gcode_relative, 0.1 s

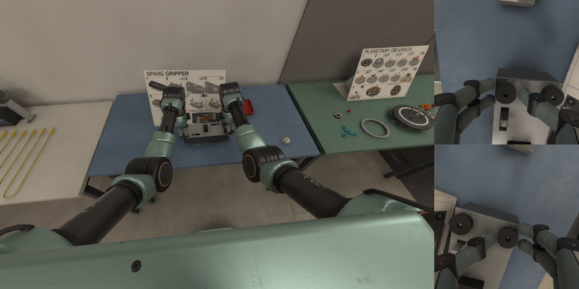R 622 -103 895, 0 0 -100, -94 -35 0, 26, tips 0 -22 145, 12 21 147, -12 21 147. L 620 106 894, 0 0 -100, 100 4 0, 27, tips 0 23 145, 12 -22 147, -12 -21 147. Base. Camera 125 -7 1530, 54 -5 -84, -10 -100 0

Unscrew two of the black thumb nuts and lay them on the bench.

T1 G91 G1 X0.4 Y0.3 Z-0.3 A0.0 B0.1 C0.3 S24.1
T1 M100 (thumb) 0.0 2.4 -0.4
T1 M100 (index) 0.0 -1.5 0.1
T1 M100 (middle) 0.0 -2.1 0.1
T2 G91 G1 X0.0 Y0.0 Z0.0 A0.0 B0.0 C0.0 S25.3
T2 M100 (thumb) 0.0 -1.1 0.0
T2 M100 (index) 0.0 2.2 -0.1
T2 M100 (middle) 0.0 1.8 0.1
